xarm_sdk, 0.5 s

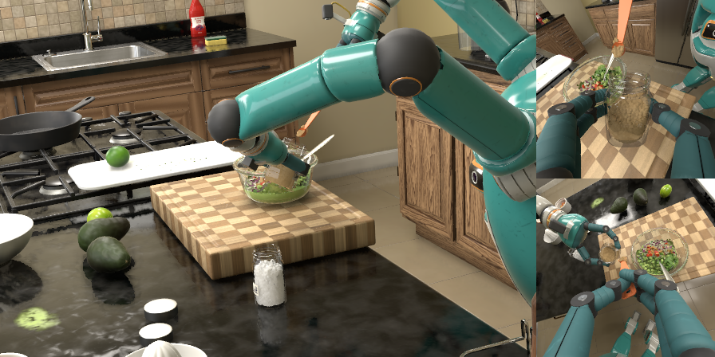R 418 125 277, 41 45 -79, 50 -84 -22, 0, tips 0 -1 142, 12 0 144, -12 4 146. L 470 239 160, -2 -84 -54, -94 19 -27, 46, tips 0 35 145, 12 -29 146, -12 -28 146. Camera -106 1622 599, 39 -87 -30, -92 -38 -8
right.set_servo_cartesian([418.2, 125.3, 277.2, -164.6, -34.6, 22.2])
right.set_gripper_position(0)
right.move_thumb(0.0, -1.5, 142.5)
right.move_index(11.5, -0.1, 143.9)
right.move_middle(-11.5, 4.0, 145.5)
left.set_servo_cartesian([470.3, 239.3, 160.2, -153.0, -53.1, -123.7])
left.set_gripper_position(311)
left.move_thumb(0.0, 34.7, 144.7)
left.move_index(11.5, -28.6, 146.2)
left.move_middle(-11.5, -28.5, 146.3)

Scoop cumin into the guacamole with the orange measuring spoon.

right.set_servo_cartesian([441.6, 53.2, 252.3, -165.4, -33.7, 21.2])
right.move_thumb(0.0, 22.8, 125.3)
right.move_index(11.5, -18.3, 132.7)
right.move_middle(-11.5, -19.8, 131.9)
left.set_servo_cartesian([440.1, 277.3, 152.7, -149.6, -62.1, -113.5])
left.set_gripper_position(213)
left.move_thumb(0.0, 0.2, 131.9)
left.move_index(11.5, 0.4, 136.2)
left.move_middle(-11.5, 0.6, 136.3)
